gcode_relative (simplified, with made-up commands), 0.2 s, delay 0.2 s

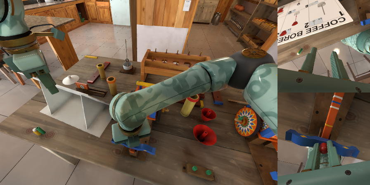R 331 23 121, 1 -1 -100, 25 -97 1, 17. L 429 273 313, 0 0 -100, -79 -61 0, 32. Base. Head 0 45. Camera 167 0 549, 71 0 -71, 0 -100 0

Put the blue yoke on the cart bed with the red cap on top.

T1 G91 G1 X0.0 Y0.0 Z0.0 A0.0 B0.2 C0.0 S27.7
